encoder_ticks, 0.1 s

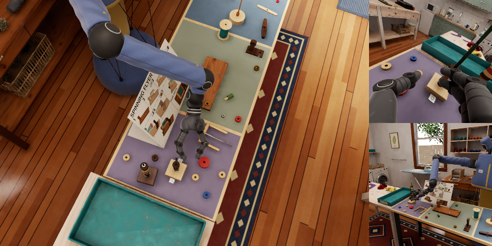R joints 106 28 -137 84 -77 -40 -81, 986 -498 114, 51 -72 -47, -69 -67 28, 43, tips 0 -33 177, 15 32 178, -15 32 178. Torso joints 645. Base. Camera 1157 -827 1430, -20 30 -93, 78 63 3
3252,2367,494,3007,1171,1588,1121,43,0,-33,177,15,32,178,-15,32,178,645,0,0,2048

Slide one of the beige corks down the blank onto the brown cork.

3207,2385,547,2957,1262,1532,982,43,0,-33,177,15,32,178,-15,32,178,645,0,0,2048
